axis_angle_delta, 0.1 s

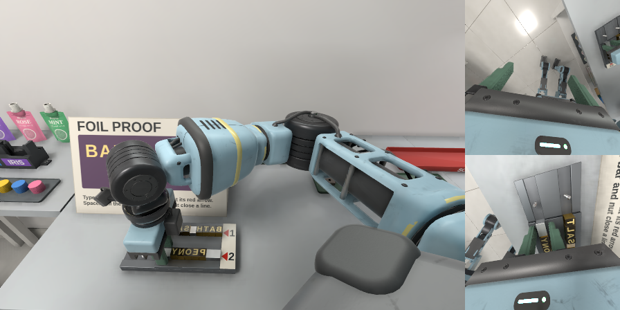R 459 -94 837, 0 1 -100, 74 -67 -1, 26. L 380 209 1106, -1 0 -100, 0 -100 0, 110. Base. Head -40 38. Camera 204 -56 1247, 60 -51 -61, -64 -76 0

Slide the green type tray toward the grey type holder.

right position: -0.1 -0.1 1.1
base: 0.0 0.0 0.0
head: 0.1 0.0
